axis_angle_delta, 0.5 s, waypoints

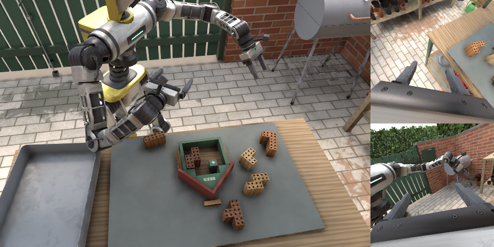R 351 -102 311, -9 99 -7, 100 8 -2, 110. L 580 263 176, 65 -9 -75, -14 -99 0, 72. Base. Camera 730 -712 916, -31 56 -77, 87 50 2

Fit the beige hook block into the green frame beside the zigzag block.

right position: 0.0 0.0 0.0
left position: 0.0 0.0 0.0; rotation: 0.18 0.98 -0.07 0.1
base: 0.0 0.0 -1.6
